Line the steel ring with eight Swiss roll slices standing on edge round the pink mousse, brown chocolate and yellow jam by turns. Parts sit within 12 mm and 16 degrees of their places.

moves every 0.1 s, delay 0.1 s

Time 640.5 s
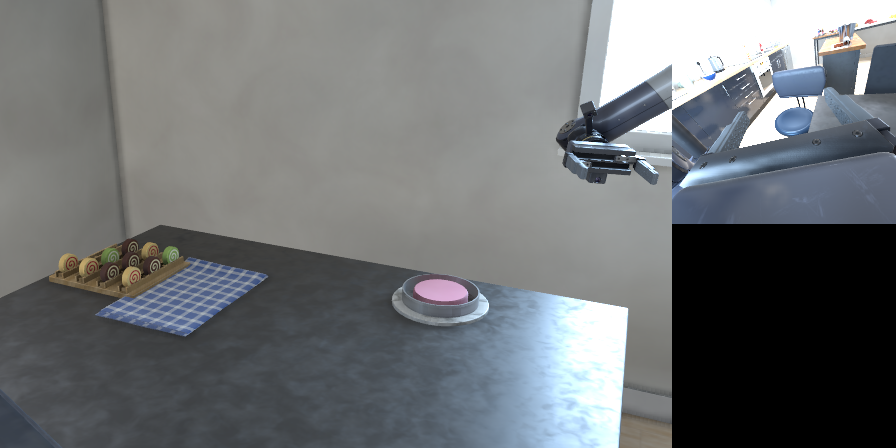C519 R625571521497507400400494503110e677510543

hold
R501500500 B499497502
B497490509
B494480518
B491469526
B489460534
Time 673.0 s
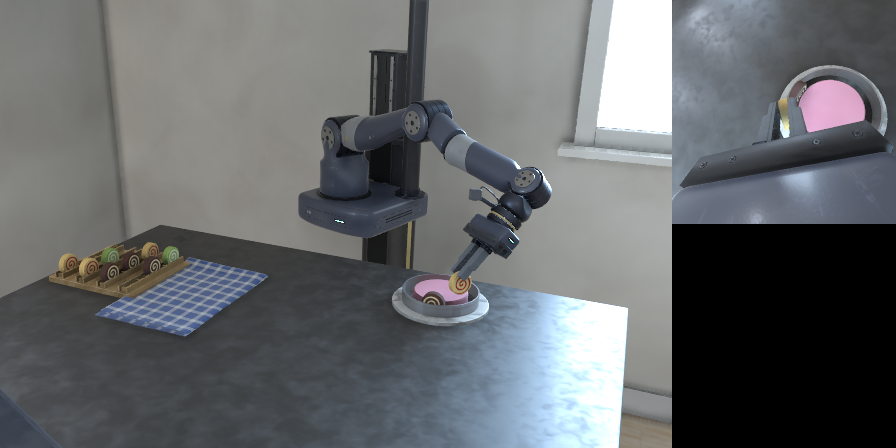C519 R567636559437572473461500592014e558570642

R498518502
R499518501
R499515501
R499511501
R499508501
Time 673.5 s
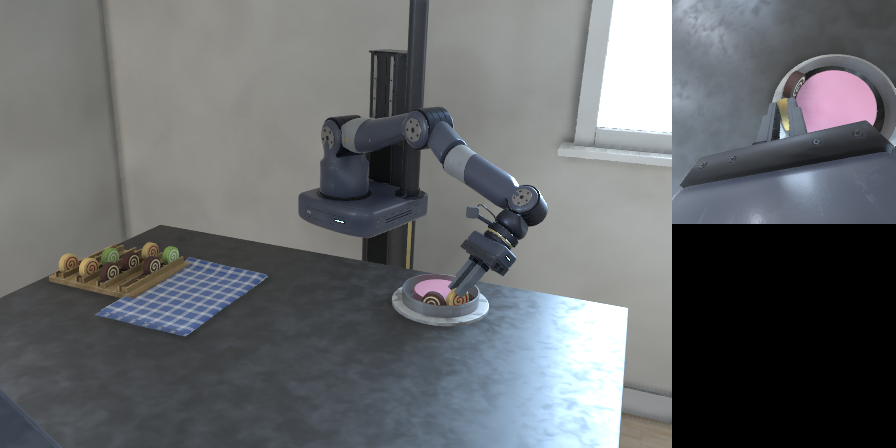C519 R566644559436572473461500592014e558573641

hold
R500500501
hold
hold
R499499501500501500508
hold
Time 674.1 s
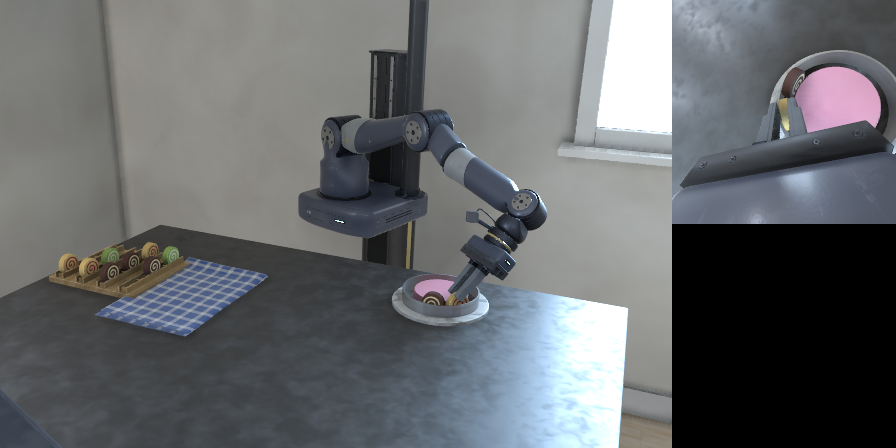C519 R567646559436572473461500592015e559575641

hold
hold
R500498501500500500510
R500493501
R498487501500499500500
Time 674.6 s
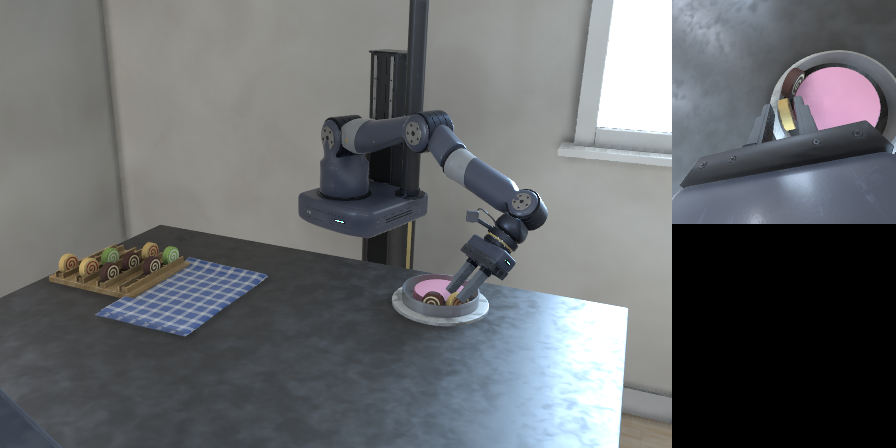C519 R567645559436572473461500592032e559575641

R490482503501497502500
R479481506502494504500
R465484510504491506500
R453490513505490507500
R447495514506489507500
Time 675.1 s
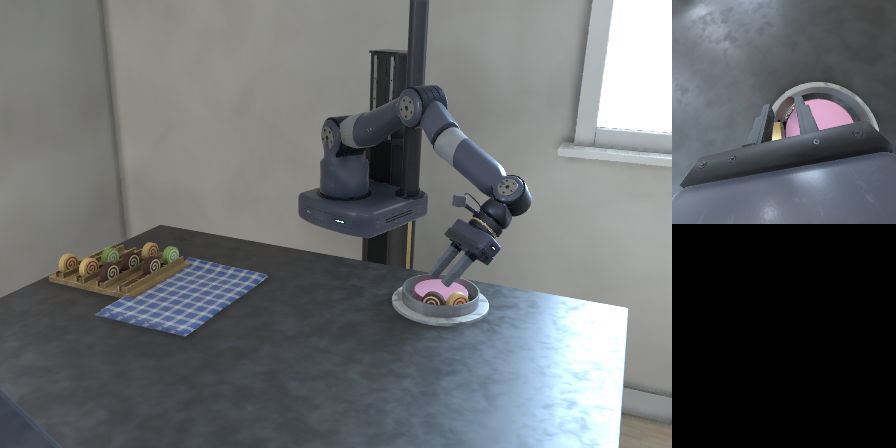C519 R555638562434569469452493588032e554561643

R446496514506489506500
R447496514505490504500
R448497514505490502500
R448498515505491501500
R448498515504492501500
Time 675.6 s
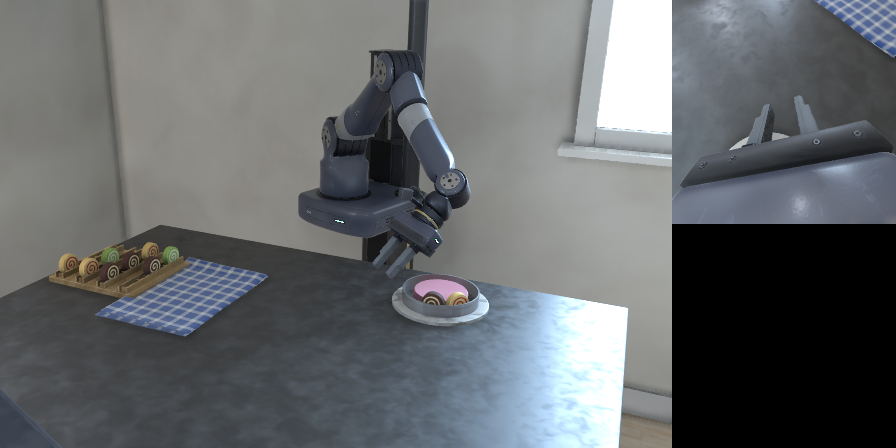C519 R526636569436567463436481575032e540541647

R447498514504492500500
R448498514503493498500
R448499514503494498500
R448499514502494498500
R448498514501495497500
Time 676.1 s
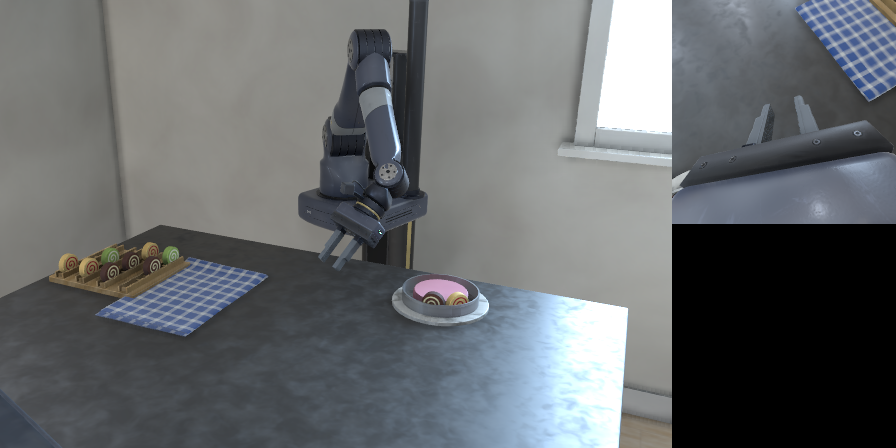C519 R498636575443571459427478564032e523529652

R447498515501496496500
R448499514500496496500
R447499514499496496500
R447499514499497496500
R449499514498498496500
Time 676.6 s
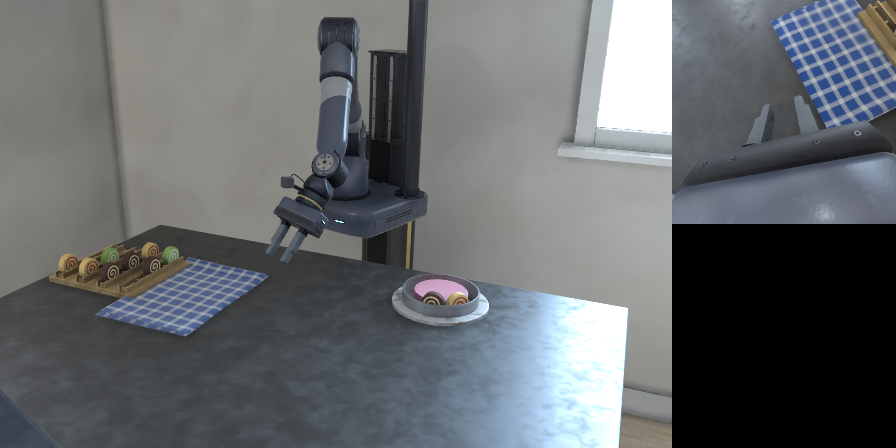C519 R469635582452575454420483558032e504523658

R449499514498497496500
R448499514498497497500
R446499514497497497500
R448499514496497497500
R447499514496497497500
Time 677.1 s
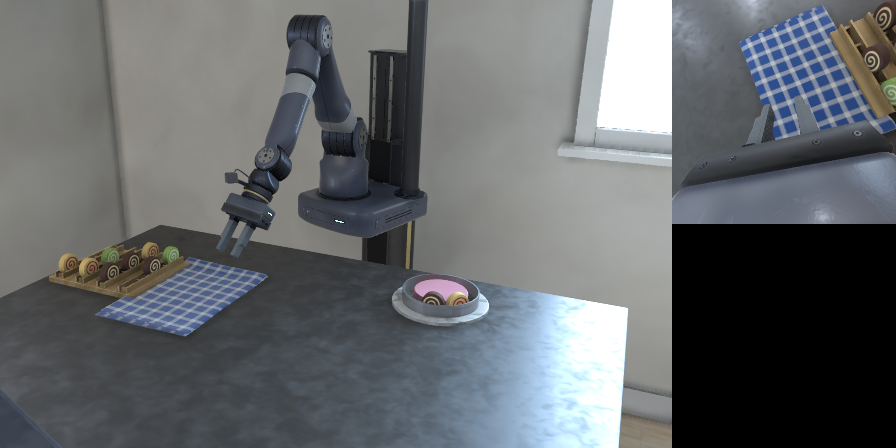C519 R441635589460576449416491554032e487522664

R448500514496497498500
R450500514496496499500
R453500513496495499500
R454500511496495500500
R456502511496496500500
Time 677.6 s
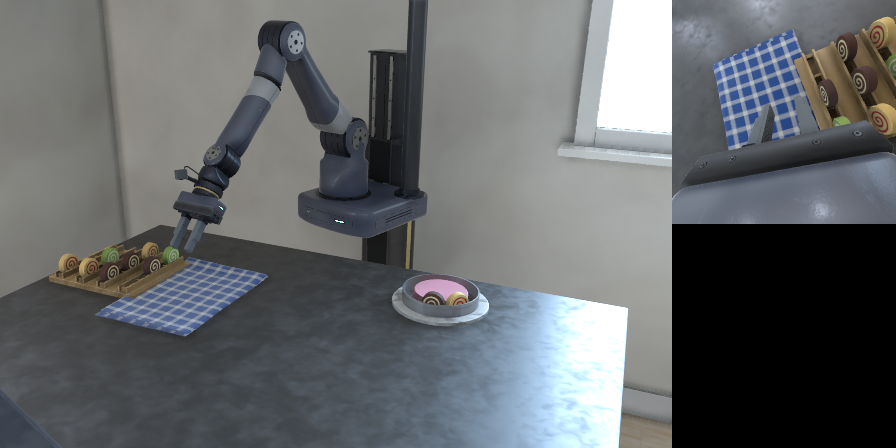C519 R413636596467573440412498547032e469525670

R465502510497496500500
R473503508498496501500
R482503505498497501500
R488503503
R494502502
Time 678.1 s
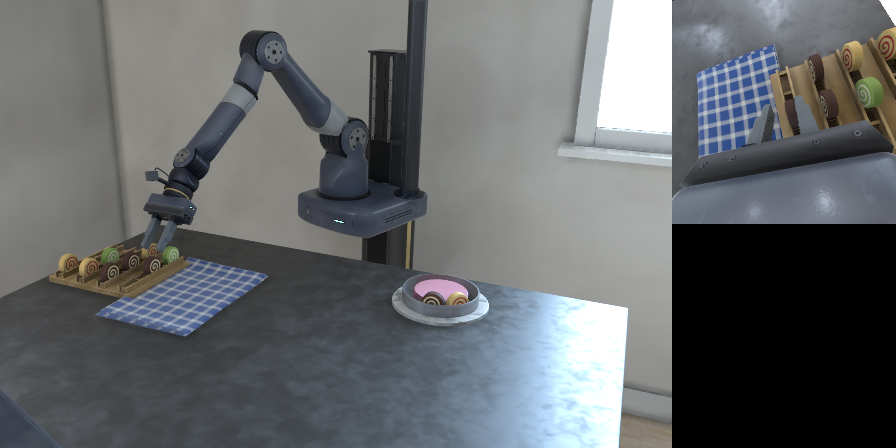C519 R397638600471570435409500541032e456532673

R498500501500500500500
hold
hold
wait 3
R502499500
hold
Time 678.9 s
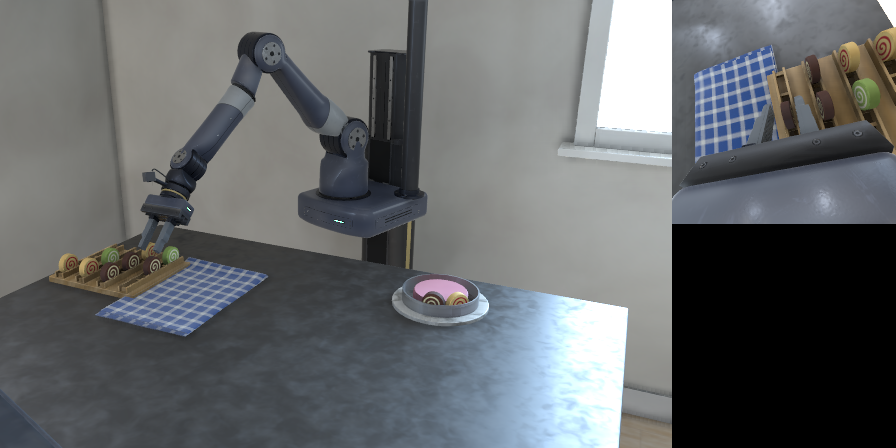C519 R397638600471570435409500541032e456533673

R501499501
hold
hold
R500505500500499500500
R500510499
R500512499500499500500
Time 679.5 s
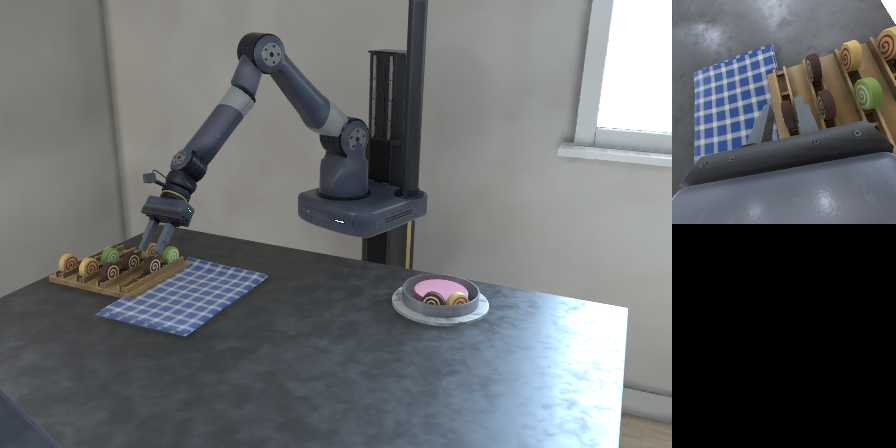C519 R397640600471570435408500540032e456533673

R500511499
R500509500
R500506500
hold
hold
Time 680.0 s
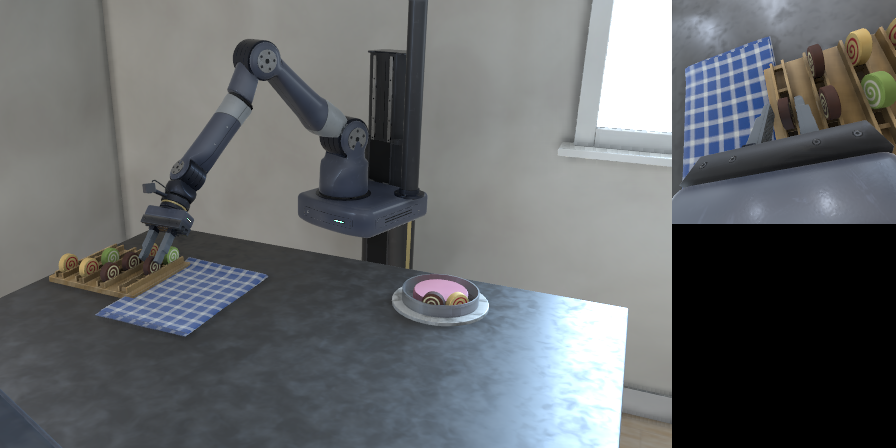C519 R397645599472570435408500540032e453537671

R500499501500500500484
hold
R500500501
hold
hold
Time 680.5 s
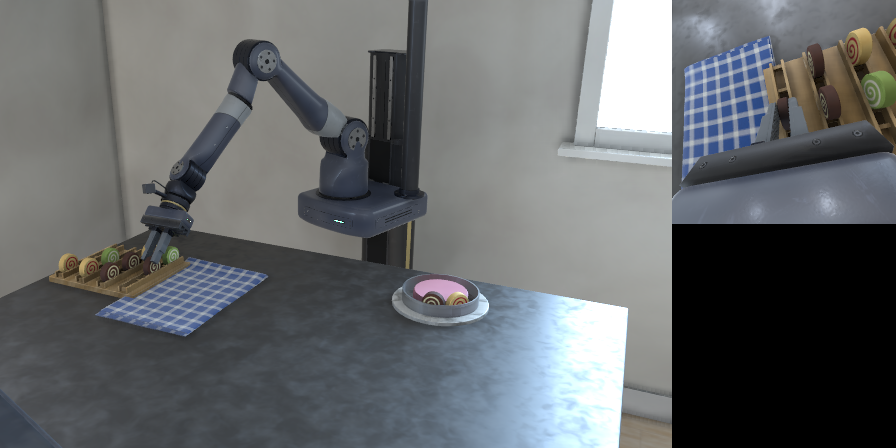C519 R397645599472570435408500540016e453537671

hold
hold
hold
R501499500500500500497
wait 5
R500491501
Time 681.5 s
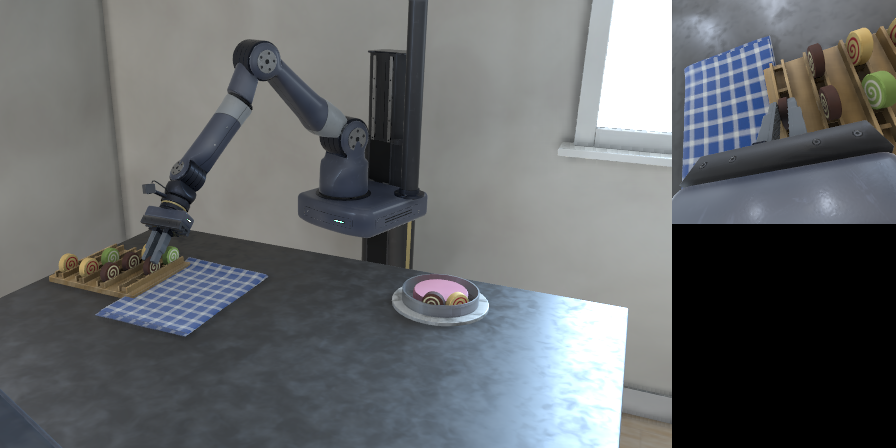C519 R397645599472570435408500540014e453537671

R502483501
R511477500
R522479497500501500500
R535483494501502499500
R546489492503502498500
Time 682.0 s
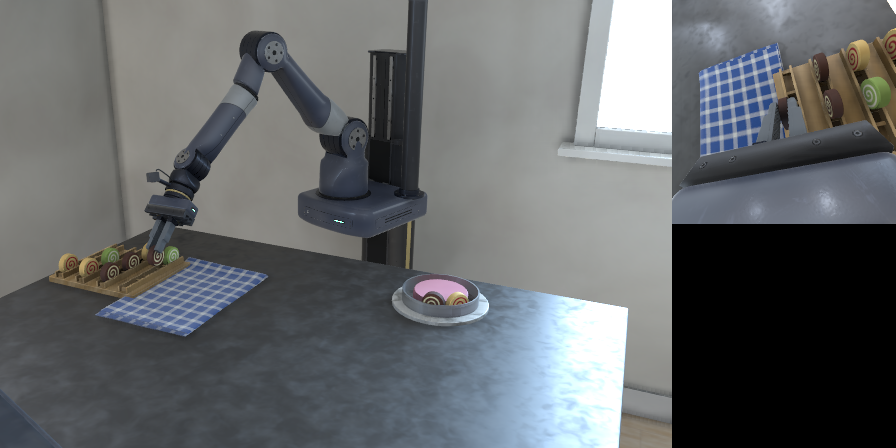C519 R401637598471570435408500540014e459531672

R552492491503501499500
R553495491503500499500
R553496492503500499500
R553496491
R552497492502499500500
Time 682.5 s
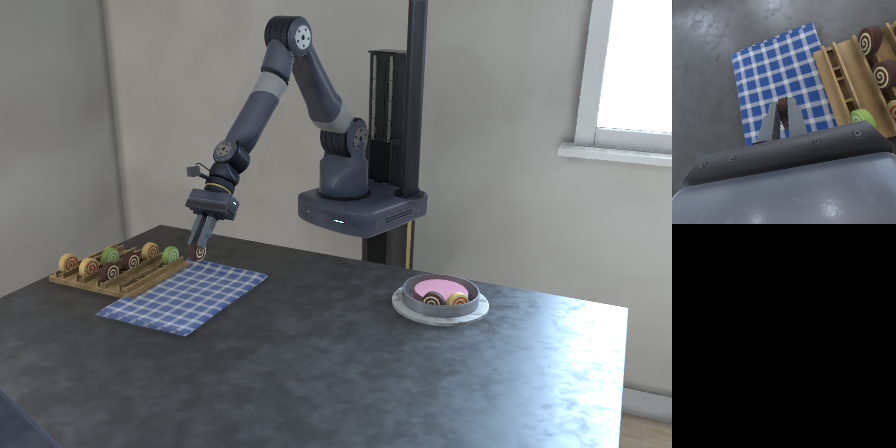C519 R431633593472575440409499542014e478521670

R552498492503498500500
R553498492502498500500
R554498491502498500500
R552498491501498501500
R553499492501497501500
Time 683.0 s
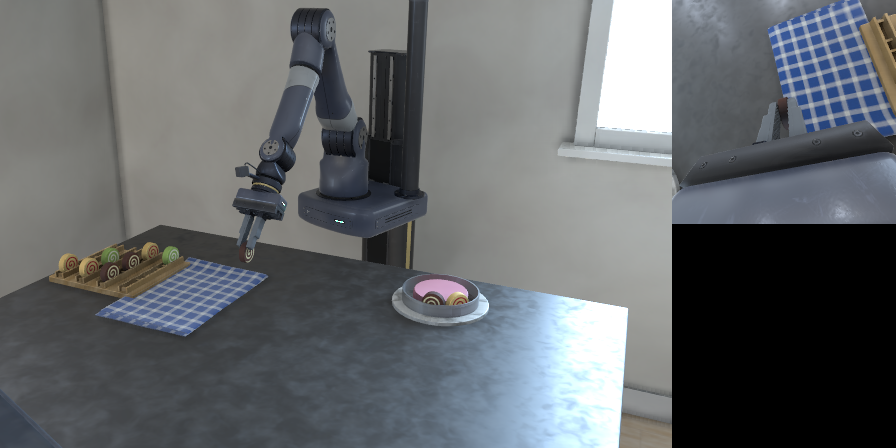C519 R457632589473577442408497540014e490518668

R552498491501497501500
R552498491501497501500
R552498491500497502500
R551498492500497502500
R551499492500497501500
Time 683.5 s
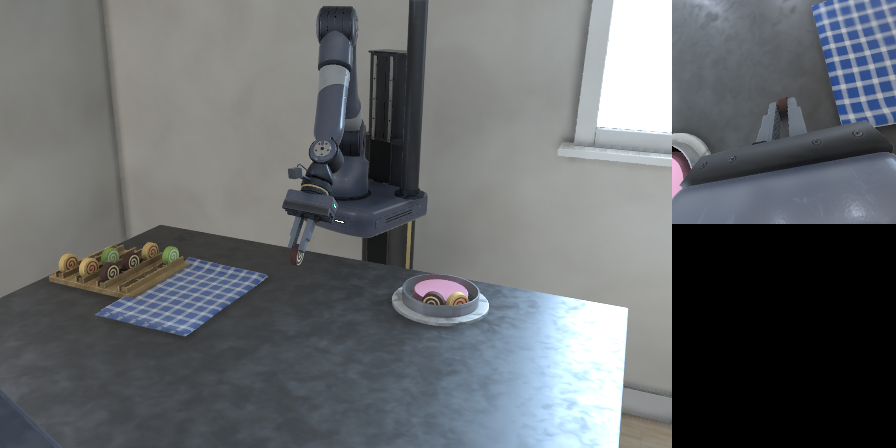C519 R486631584473577442407494535014e505517666

R552499491499497501500
R553498491
R551498491499498501500
R551499491498498501500
R552499491
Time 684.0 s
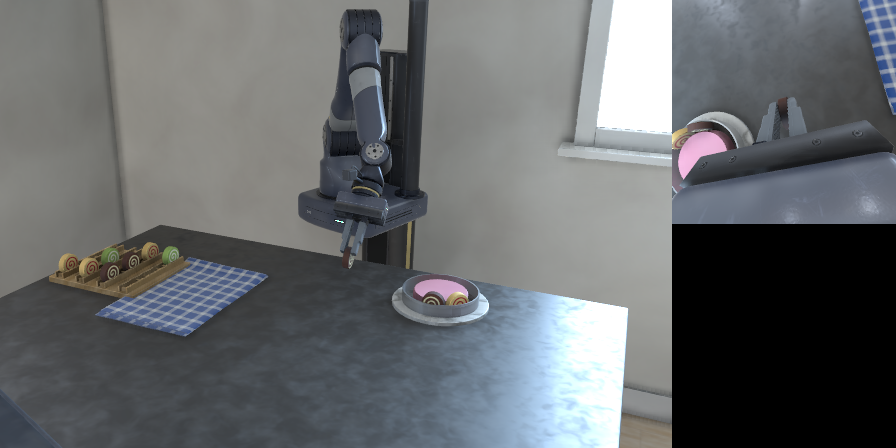C519 R514631579473575440405492531014e519519664

R552499491498500500500
R552499491497500499500
R552500492497500499500
R552499491497501499500
R552499491497501498500
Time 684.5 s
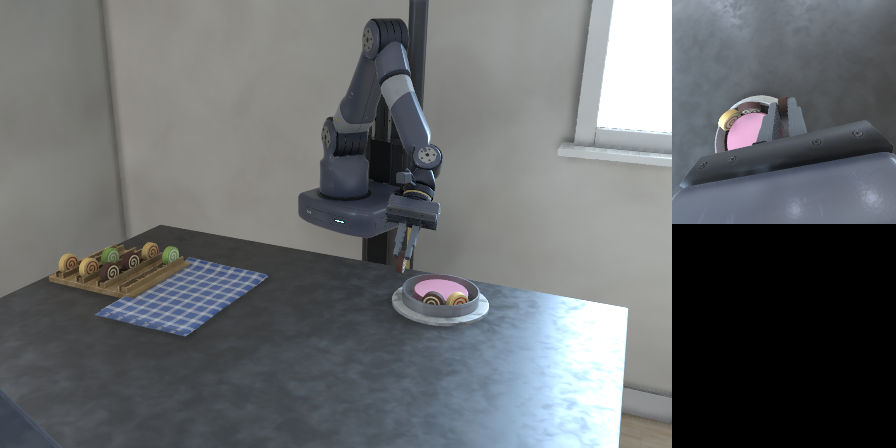C519 R543631574474573437405493531014e534524662

R550500491497502497500
R547501492497502497500
R539502493497502498500
R530503495498502498500
R523504496
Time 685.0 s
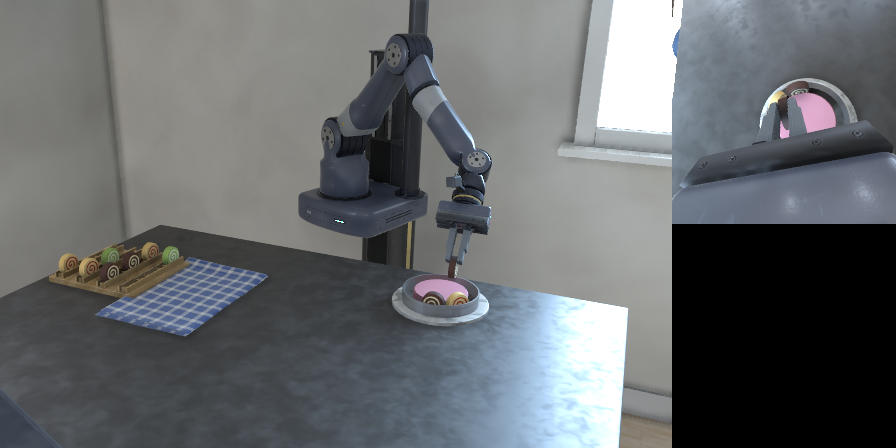C519 R569631570474570434406498535014e548533659

R515503498499501499500
R510503499
R505501499
hold
hold
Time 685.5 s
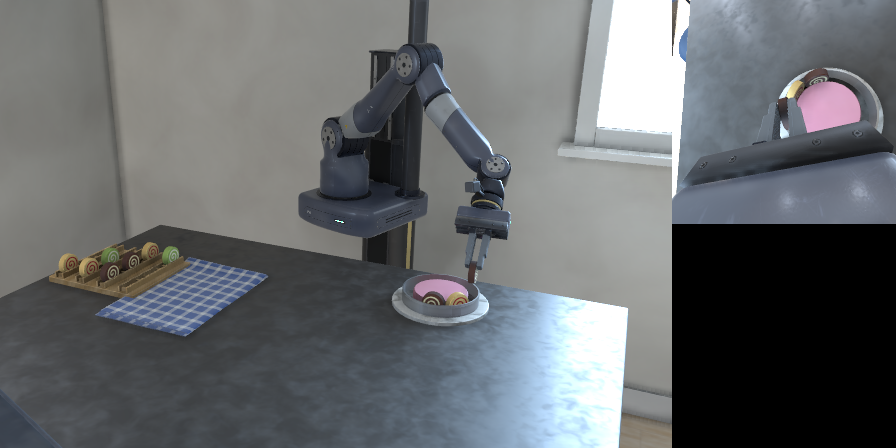C519 R577633568473570434407500537014e553537658

hold
hold
hold
R498500501
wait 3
R500506500
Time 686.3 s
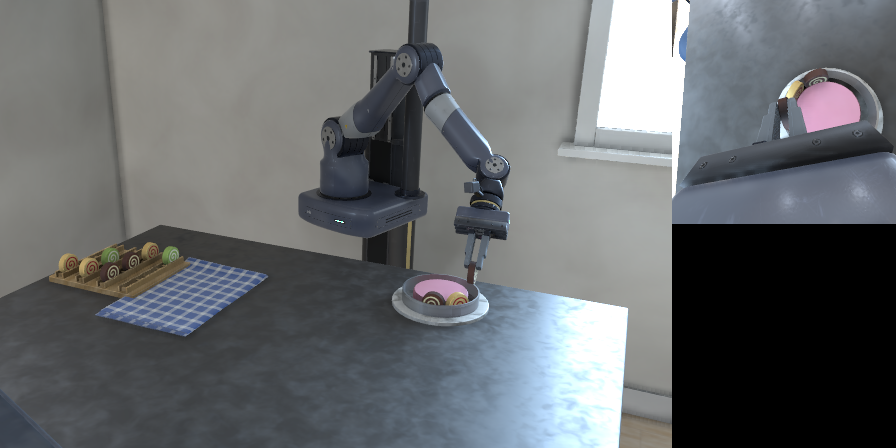C519 R577634568474570434407500537014e552537658

R500513499500501499500
R500518499
R500518499
R500518500
R499516501
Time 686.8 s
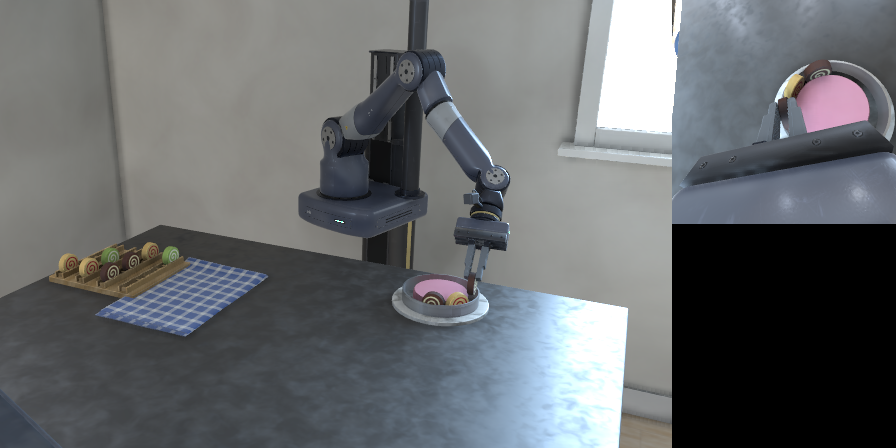C519 R577642567473570434407500538014e555543655

R499511501
R500507501
R500503500
hold
hold
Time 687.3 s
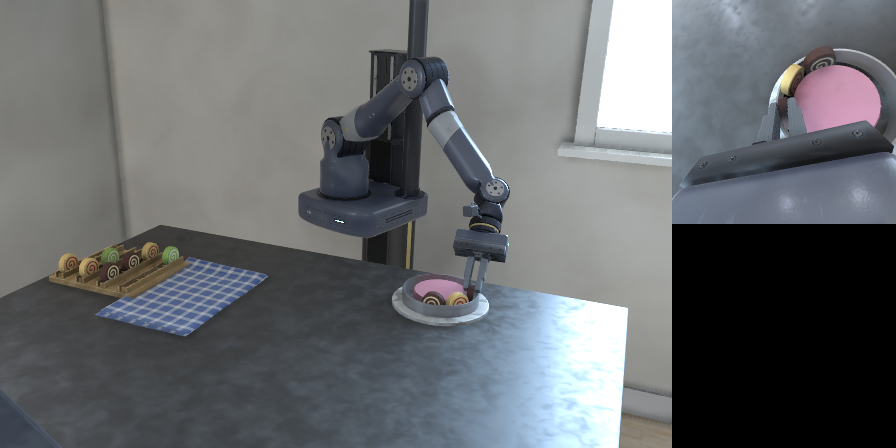C519 R577647568474570434407500538014e556545653

R499499501
R499499501500500500508
hold
hold
hold
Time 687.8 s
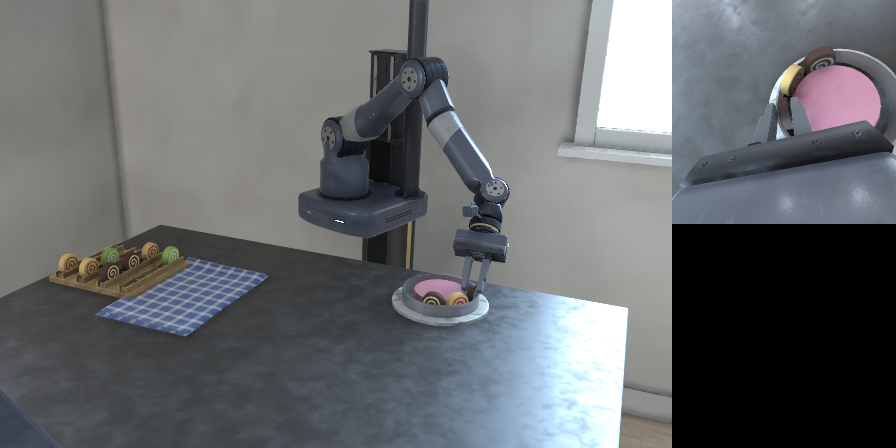C519 R577647568474570434407500538022e556545653

R500498501500500500510
R500493501
R498487501
R489482503501499500500
R478481507502497501500
